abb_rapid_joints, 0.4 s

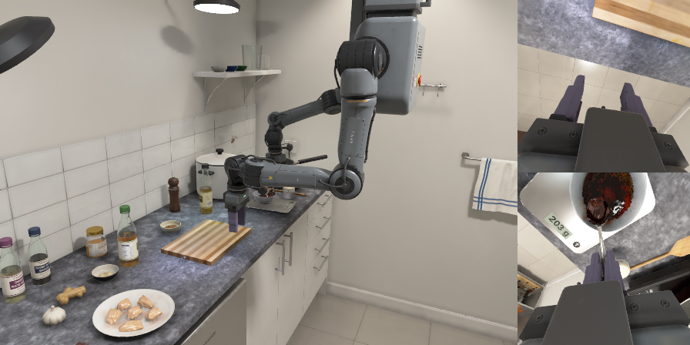R joints 49 32 -59 45 -72 -35 20, 531 -385 140, -5 -13 -99, 94 -34 0, 9. L joints -3 -2 7 98 -22 -95 20, 410 251 155, 0 0 -100, 8 -100 0, 55. Torso joints 771. Base. Camera -198 1371 708, 41 -87 -28, -90 -43 1
T_ROB_R: MoveAbsJ [49.5,32.4,-58.9,45.4,-72.0,-34.9,19.9], vmax, fine, tool0;
T_ROB_R: g_MoveTo 8.8;
T_ROB_L: MoveAbsJ [-3.3,-2.3,6.8,98.5,-22.2,-95.0,19.8], vmax, fine, tool0;
T_ROB_L: g_MoveTo 55.3;
Set_torso [770.6];
Set_base [0.0,0.0,0.0];

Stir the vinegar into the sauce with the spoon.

T_ROB_R: MoveAbsJ [55.3,25.8,-60.5,27.0,-67.4,-31.5,8.4], vmax, fine, tool0;
T_ROB_R: g_MoveTo 0.0;
T_ROB_L: MoveAbsJ [-3.3,-2.2,6.8,98.5,-22.2,-95.0,19.9], vmax, fine, tool0;
